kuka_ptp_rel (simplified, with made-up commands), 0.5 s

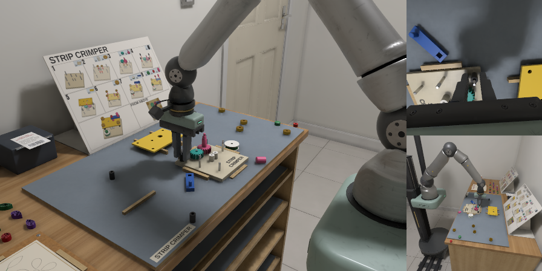R joints 13 38 20 107 -20 38 -72, 538 23 41, 0 0 -100, 100 0 0, 20. Torso joints 496. Base. Camera 23 670 486, 51 -74 -43, -82 -57 1

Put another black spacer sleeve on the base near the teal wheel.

PTP_REL {A1 -2.24, A2 -1.53, A3 1.48, A4 -4.70, A5 1.60, A6 6.43, A7 1.22}
